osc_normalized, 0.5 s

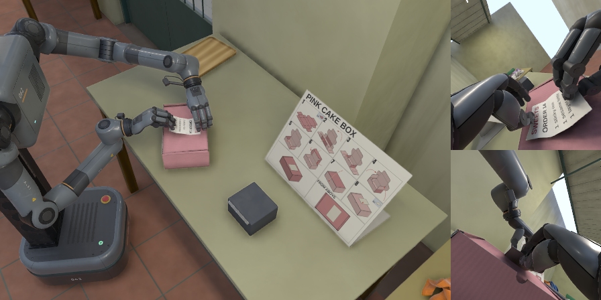R 539 0 110, 86 3 -50, 50 3 86, 0, tips 17 41 123, 24 54 124, 6 54 124, -13 51 120. L 638 -18 107, 11 -41 -91, -21 88 -42, 23, tips 17 -29 123, 25 -68 124, 6 -68 124, -14 -68 121. Base. Camera 637 -958 1107, 6 63 -77, 99 -10 0

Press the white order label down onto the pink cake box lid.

[0.042, 0.005, 0.041, 0.002, 0.256, -0.011, 0.91, -0.008, -0.054, 0.008, 0.000, 0.041, 0.008, 0.000, 0.034, 0.008, 0.001, 0.028, -0.002, -0.005, 0.005, -0.009, 0.000, 0.000, 0.000, 0.28, -0.006, 0.017, 0.002, 0.000, 0.000, 0.000, 0.000, 0.000, 0.000, 0.000, 0.000, 0.000, 0.000, 0.000, 0.000]
